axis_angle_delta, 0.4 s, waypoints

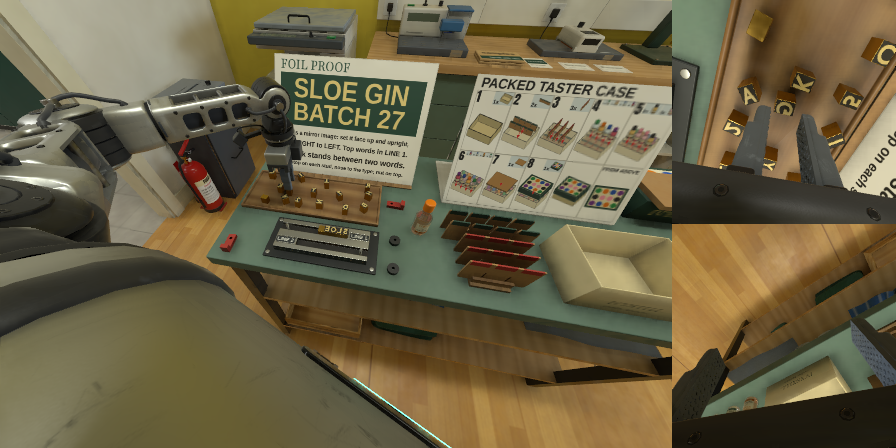R 286 -339 256, 0 0 -100, 0 100 0, 110. L 430 386 53, 0 -1 -100, 88 47 0, 25. Base. Head 31 52. Camera 104 39 453, 53 32 -79, 52 -85 0

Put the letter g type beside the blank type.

right position: 0.0 0.0 0.0
left position: 0.0 0.0 -2.5; rotation: 0.05 -0.04 -1.00 1.2
base: 0.0 0.0 0.0
head: -0.1 0.0
